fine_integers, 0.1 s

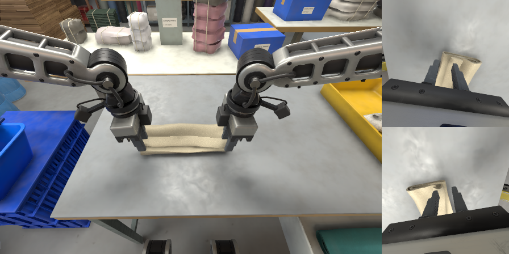R 383 -100 799, 0 6 -100, -100 -6 0, 30. L 383 131 800, 0 -6 -100, 100 6 0, 30. Base. Head 0 49. Camera 118 0 1160, 66 0 -75, 0 -100 0
38309,-9977,79914,-22499,21281,718,2992,38257,13147,80007,21233,22531,-661,2953,0,0,0,-5,8503

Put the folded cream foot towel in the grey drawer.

38761,-9778,79912,-22691,21492,1220,3692,38699,13057,80006,21344,22674,-1137,3653,-21,0,0,-4,8484
